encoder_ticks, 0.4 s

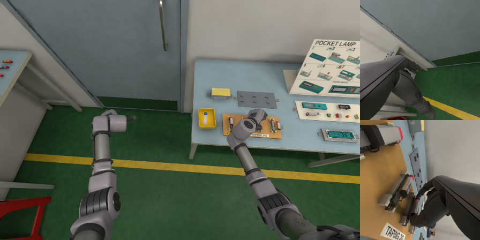R joints 1 13 74 -52 -61 34, 428 -529 861, -26 -70 -66, 90 -43 9, 31, tips 15 13 125, 23 73 126, 5 44 67, -12 41 59, -27 38 54. L joints 33 -1 52 150 50 -150, 663 219 833, 3 20 -98, -93 -34 -10, 96, tips 15 12 123, 26 -105 124, 5 -106 125, -16 -106 122, -40 -102 103. Torso joints 554. Base. Camera 218 -18 1644, 40 -12 -91, -29 -96 0
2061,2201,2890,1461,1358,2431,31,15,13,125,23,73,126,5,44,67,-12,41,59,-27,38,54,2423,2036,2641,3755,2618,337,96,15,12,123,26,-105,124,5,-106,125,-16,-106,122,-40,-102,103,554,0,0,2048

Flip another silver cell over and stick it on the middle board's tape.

2083,2176,2805,1317,1349,2475,16,16,19,124,23,66,125,5,44,67,-11,41,60,-27,38,54,2423,2036,2641,3756,2618,337,96,15,12,123,26,-105,124,5,-106,125,-16,-106,122,-40,-102,103,554,0,0,2048
